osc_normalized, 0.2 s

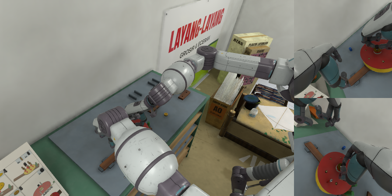R 783 199 951, -1 0 -100, 100 10 -1, 3, tips 24 40 133, 27 72 135, 8 55 83. L 833 373 1002, -1 0 -100, -89 45 1, 27, tips 24 -25 133, 25 -91 135, 8 -54 93. Base. Camera 499 808 1677, 27 -73 -63, -92 -39 7

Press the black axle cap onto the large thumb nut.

[-0.001, 0.002, -0.025, 0.000, 0.000, 0.000, 1.00, 0.000, 0.000, 0.000, 0.000, 0.000, 0.000, 0.000, 0.000, 0.000, 0.000, 0.000, 0.000, 0.000, 0.000, 0.000, 0.54, 0.000, 0.000, 0.000, 0.000, 0.000, 0.000, 0.000, 0.000, 0.000, 0.000, 0.000, 0.000]
